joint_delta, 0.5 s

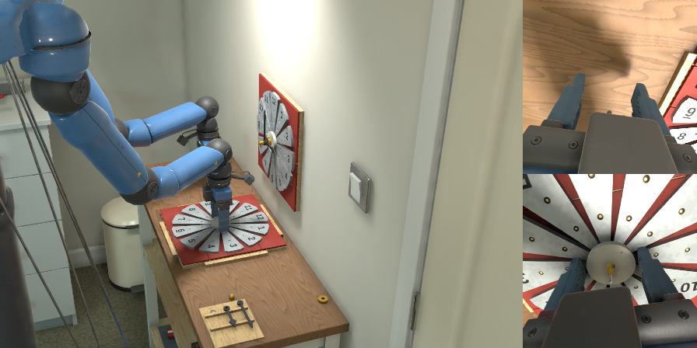R joints -37 26 64 0 -89 -143, 487 87 38, 0 0 -100, 0 100 0, 67. L joints 16 18 80 0 -98 -16, 526 347 61, 0 0 -100, 0 -100 0, 59. Torso joints 770. Base. Camera 23 -1550 1106, 30 83 -47, 94 -33 1

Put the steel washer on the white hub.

R502492603500406503463 L500500499500500500500 B500500500
